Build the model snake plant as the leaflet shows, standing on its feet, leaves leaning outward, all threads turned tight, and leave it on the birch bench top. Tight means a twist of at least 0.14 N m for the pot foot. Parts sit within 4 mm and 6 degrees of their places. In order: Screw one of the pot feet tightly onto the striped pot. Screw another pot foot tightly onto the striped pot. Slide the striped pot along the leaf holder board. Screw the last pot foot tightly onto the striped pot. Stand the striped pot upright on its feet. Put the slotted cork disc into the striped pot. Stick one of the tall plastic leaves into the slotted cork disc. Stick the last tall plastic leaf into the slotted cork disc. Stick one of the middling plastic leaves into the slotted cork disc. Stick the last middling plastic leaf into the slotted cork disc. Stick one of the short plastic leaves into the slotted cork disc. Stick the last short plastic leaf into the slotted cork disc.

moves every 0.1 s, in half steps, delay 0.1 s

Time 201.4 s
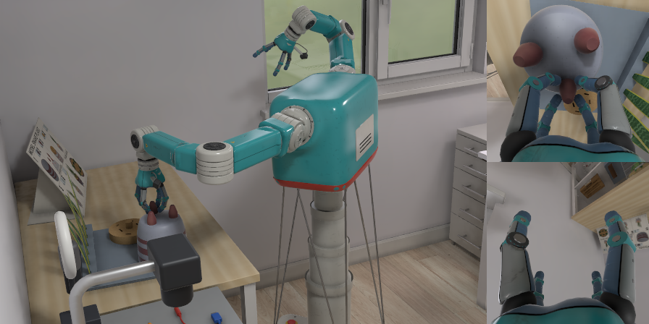C521 R521621839443577529420454461126t500427623i572500623m500572623r428500623e592605878 L425690669500600499480499402033t500523623i523500623m500477623r477500623e476638618

L500498498502392502500
L500498498502392500500
L502498500502392500500
L502498500500392500500
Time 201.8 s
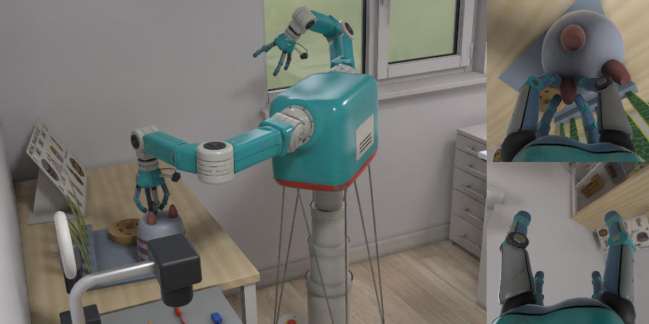C521 R521621839443577529420454461126t500427623i572500623m500572623r428500623e592605878 L425690669500600500558500419033t500523623i523500623m500477623r477500623e476637618

L500498500500392500500
L500496500502392502500
L500496500502392502500
L502498500502392500500
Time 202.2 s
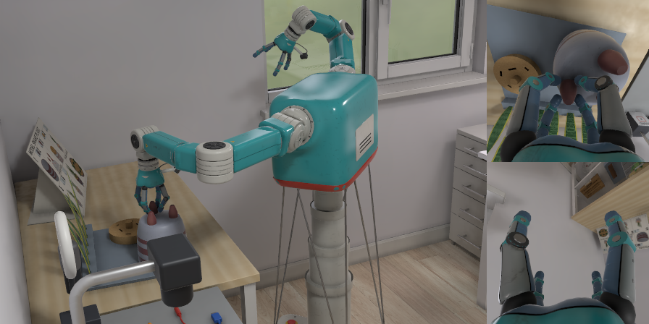C521 R521621839443577529420455461126t500427623i572500623m500572623r428500623e592605878 L425690669500600499597500476033t500523623i523500623m500477623r477500623e476637618

L502498500502392500500
L500498500502392500500
L500498500502392502500
L502498500502392502500
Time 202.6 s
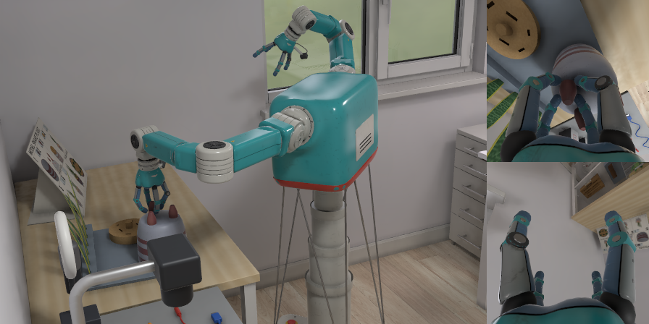C521 R521621839443577529420454461126t500427623i572500623m500572623r428500623e592605878 L424690669500600500578500563033t500523623i523500623m500477623r477500623e476637618

L502496498500392500500
L500496498502392500500
L500498500502392500500
L502498500502394500500
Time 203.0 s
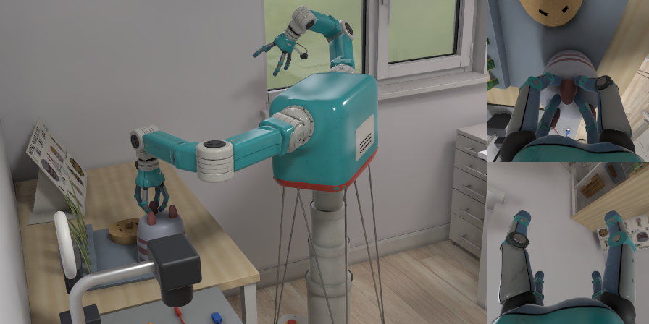C521 R521621839443577529420454461126t500427623i572500623m500572623r428500623e592605878 L425690669500600500508500600033t500523623i523500623m500477623r477500623e476636618

L502498500500424502500
L500498500500468502500
L500498500500494500500
hold
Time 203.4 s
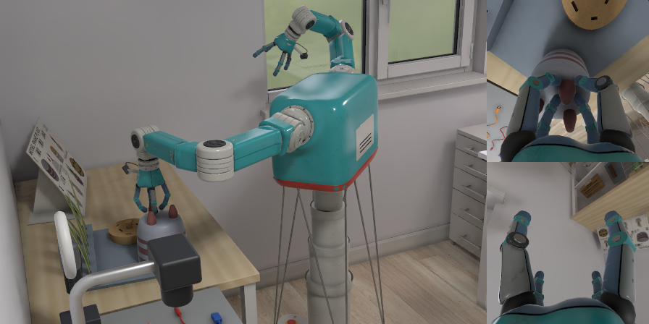C521 R521621839443577529420454461126t500427623i572500623m500572623r428500623e592605878 L425690669500600500474500596033t500523623i523500623m500477623r477500623e476636618

Lt500498500i498500500m500501500r501500500
Lt500495500i494500500m500504500r504500500
Lt500495500
Lt500495500i494500500m500504500r505500500
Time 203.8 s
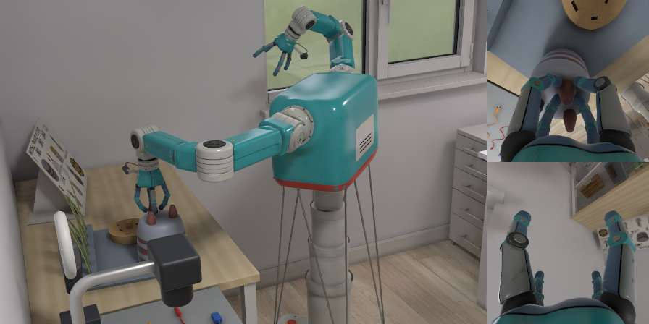C521 R521621839443577529420454461126t500427623i572500623m500572623r428500623e592605878 L425690669500600499474501597026t500519623i519500624m500479623r479500623e476636618

Lt500495500i499500499m500505500r505500500
Lt500499500m500499500r505500500
Lt500495497i490500496m500507497r506500497
L500500498t500489494i481500491m500516492r514500492
L500502498t500487493i478500489m500520490r517500490
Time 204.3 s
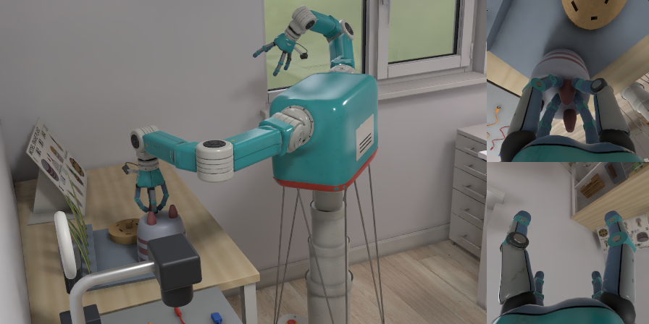C521 R521621839443577529420454461126t500427623i572500623m500572623r428500623e592605878 L424691669500600500474500597022t500516623i518500623m500481623r482500623e476636618

L502502498i480500490m500518491r517500491
L502502500
Lt500487493i479500489m500519490r518500490
Lt500485492i476500487m500521488r521500488
L502502500500528500500t500483490i474500484m500524486r523500486
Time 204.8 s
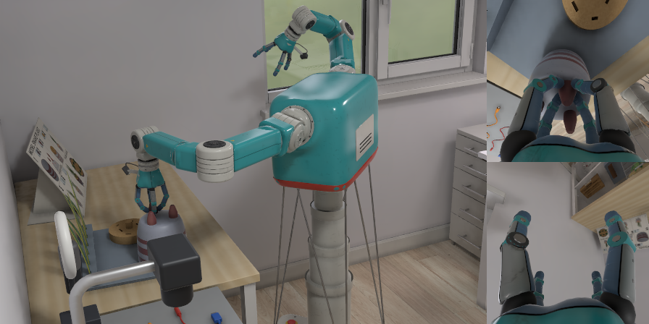C521 R521621839443577529420454461126t500427623i572500623m500572623r428500623e592605878 L424691669500600499474500597021t500516622i517500623m500482622r483500622e476636618

L502502500500566498500
L502500498498588498500i474500485
L502500498498594498500
L502502498498596500500
